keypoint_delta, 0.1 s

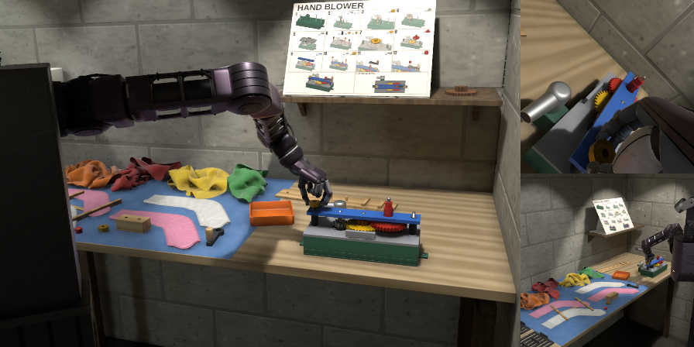R 118 461 1251, 0 100 0, 97 0 -26, 20, tips 14 24 104, 20 56 105, 4 58 105, -8 35 48, -18 34 44. Base. Camera 579, -1 29 96, 100 4 0

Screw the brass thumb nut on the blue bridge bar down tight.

R500500500512499497482500500t500522491i498487497m500486494r500500500l500500500 B500500500
